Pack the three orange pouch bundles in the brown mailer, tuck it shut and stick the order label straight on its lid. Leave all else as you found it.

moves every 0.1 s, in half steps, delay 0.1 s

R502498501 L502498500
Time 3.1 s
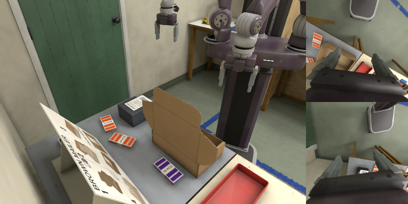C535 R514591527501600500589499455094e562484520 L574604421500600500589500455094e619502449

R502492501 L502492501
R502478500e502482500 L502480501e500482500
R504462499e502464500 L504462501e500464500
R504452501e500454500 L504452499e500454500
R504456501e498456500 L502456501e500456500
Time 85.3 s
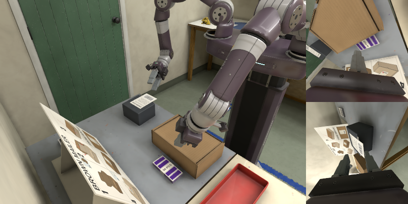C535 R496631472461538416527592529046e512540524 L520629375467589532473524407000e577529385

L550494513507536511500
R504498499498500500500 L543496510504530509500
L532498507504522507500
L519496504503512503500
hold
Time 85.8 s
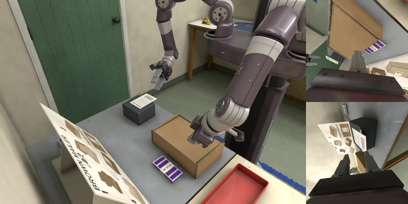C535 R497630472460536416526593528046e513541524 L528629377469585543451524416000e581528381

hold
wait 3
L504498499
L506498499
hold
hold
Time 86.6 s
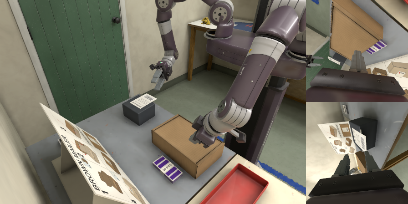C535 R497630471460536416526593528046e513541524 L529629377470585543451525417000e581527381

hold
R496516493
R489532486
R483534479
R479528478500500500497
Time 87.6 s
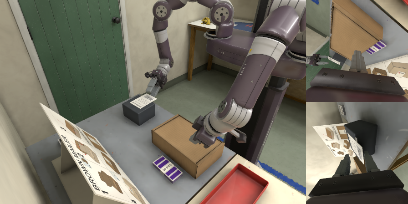C535 R491639465461536416526593528043e509549515 L529629377470585543451525417000e581527381

R502498501500500500460
R502498500500500500460
R502498500500500500487
hold
hold
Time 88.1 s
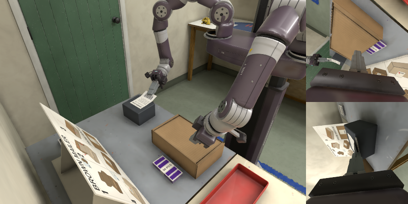C535 R491639465461536416526592528000e509549515 L529629377470585543451525417000e581527381

hold
hold
hold
R502498501
R502498501500500502500
R502498501
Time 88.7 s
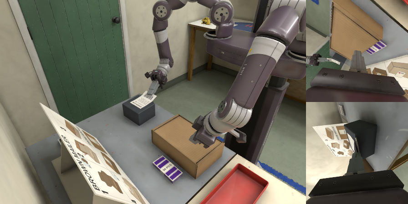C535 R491639465461536416526592528000e509549516 L529629377470585543451525417000e581527381

hold
hold
R499478496
R496454493
R491436488
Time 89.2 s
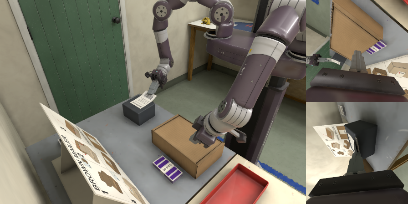C535 R490635464461537416526592528000e509545515 L529629377470585543451525417000e581527381

R494432481
R513442460
R537460438498502500500
R557476419e506486410 Le498502500
R569484408498504500500
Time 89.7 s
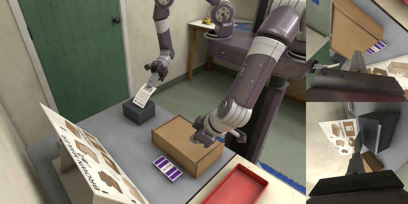C535 R495623452459537416526592528000e511533501 L529629377470585543451525417000e581527381

R572490405
R574494405498502500500
R574494405498502500500
R574496405498504500500
R574500405
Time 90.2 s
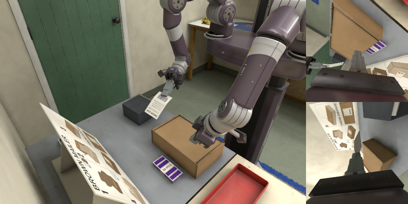C535 R512622428457537418527592527000e524534466 L529629377470585543451525417000e581527381

R574502405498504500500
R573504407
R571508409500504498500
R561510426
R545508446
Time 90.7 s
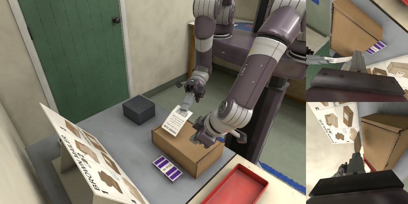C535 R529624405454536419528593526000e553535443 L529629376470585543450525417000e581527381

R524504472
hold
hold
R501498504
R502500501 L500498502
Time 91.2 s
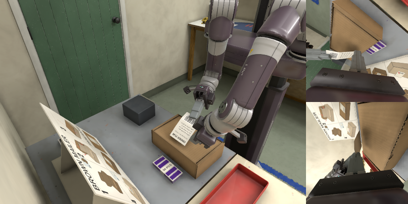C535 R532625401454537419528592526000e557535441 L529629377470585543451525417000e581527381

R502512500
R501524498500502500500
R505530503
R510530508 L497500505
R511530512 L485506522
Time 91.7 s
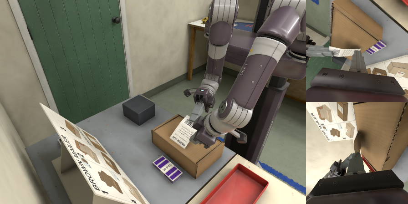C535 R533630401454537419528592526000e558541439 L529629376470585543451525417000e581527381

R511530510 L469514544
R511530510 L455522562
R508528508 L450530567
R504516507 L463536552
L480540529
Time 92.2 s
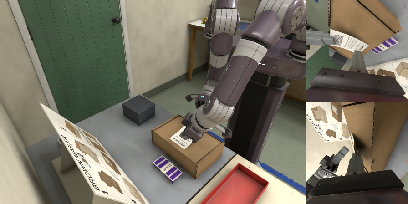C535 R535638403454537419528592526000e560549439 L519635390470585543450525417000e573533389

R502498501 L494534512
L501526504
L502512501
hold
R502500501
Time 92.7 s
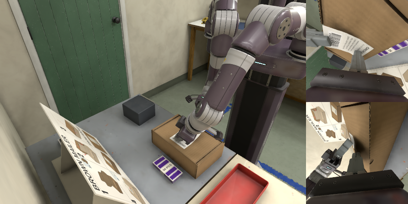C535 R535638403454537419528593526000e560549439 L518640391469585543450525417000e572537389

hold
R502498501500500500516
hold
hold
hold
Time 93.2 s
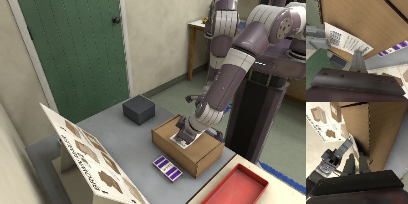C535 R535638403454537419528592526017e560549439 L518640391469585543450525417000e572537389

R500498502500500500503
R511498514 L502510501
R519496530500498500505
R510486543500492500500
R487476550500484500506 L502508501
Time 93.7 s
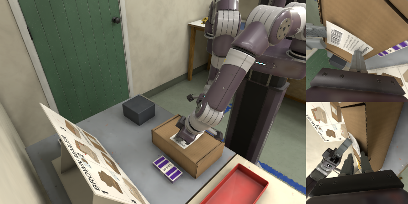C535 R538637407455537419528592527025e560549440 L518640391469585544450525417000e572537389

R461466554500476500500 L505498505
R443458556498470500507 L511490510
R435450554498468500500 L532490530500500500500
R433448548499468502503 L549494544
R446456539499474502500 L543508535
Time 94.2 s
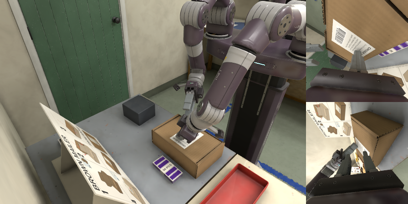C535 R526628419474537411522592532041e526538462 L522639395469585543451525417000e573531390

R460470530500480502500 L520518516
R478484513 L505516503
R490494502500496500500 L502512500
hold
L504510499
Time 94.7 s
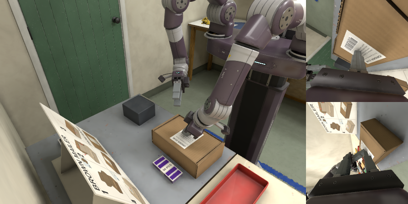C535 R519622424484536408518593534041e519533473 L526640398469585543450525417000e573532391

L505500503
L512490507
L533488527
L549494542
L539508534
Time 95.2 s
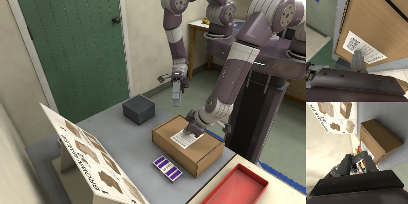C535 R519623424484536408518592534041e519533473 L530639401469585543451525417000e574527392

L516520515
hold
L502510500
hold
hold
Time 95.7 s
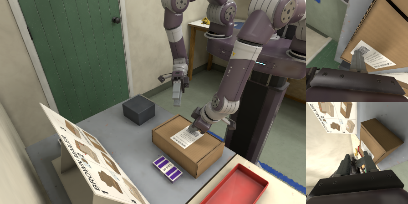C535 R519622424484536408518593533041e519533473 L533641404469585543450525417000e574528392

L504488499
L507466494500500500516
L523444474
L541436456500500500519
L553440445
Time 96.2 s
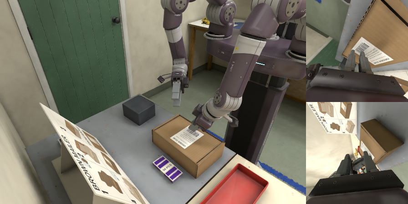C535 R519623424484536408518593534041e519533473 L536633400469585543451524417030e579520390

L556446440500500500508
L546458450
L535470463
L518484479
hold
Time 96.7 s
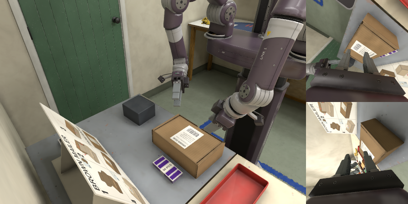C535 R519622424484536408518593534041e519533473 L547622388469584543451524417040e588512385

hold
L502498501
hold
hold
hold
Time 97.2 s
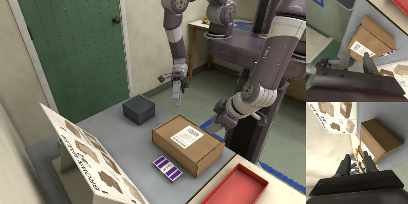C535 R519622424484536408518593534041e519533473 L547622388469585543451525417040e588512385

hold
hold
hold
hold
hold
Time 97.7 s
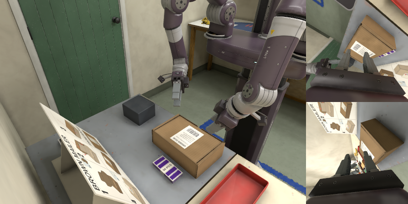C535 R519622424484536408518593534041e519533473 L547622388469585543451525417040e588512385

done
